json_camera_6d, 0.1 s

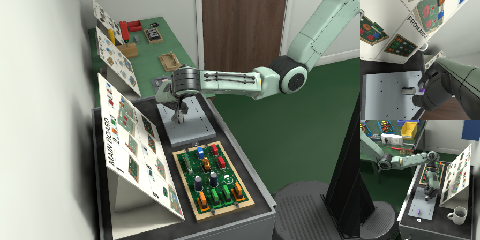R -4 -39 1110, 38 38 84, -81 -31 50, 13, tips 19 34 148, 20 80 150, 8 52 89, -13 48 80. Camera 710, -8 -79 -61
{"arm": {"position": [-0.004, -0.039, 1.110], "rotation": [-0.453, 0.870, -0.192, -0.808, -0.311, 0.500], "gripper": 0.013, "thumb": [0.019, 0.034, 0.148], "index": [0.020, 0.080, 0.150], "middle": [0.008, 0.052, 0.089], "ring": [-0.013, 0.048, 0.080]}}

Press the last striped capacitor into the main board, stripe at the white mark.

{"arm": {"position": [-0.003, -0.031, 1.116], "rotation": [-0.453, 0.870, -0.192, -0.809, -0.311, 0.499], "gripper": 0.014, "thumb": [0.019, 0.033, 0.148], "index": [0.020, 0.080, 0.150], "middle": [0.008, 0.052, 0.089], "ring": [-0.013, 0.048, 0.080]}}
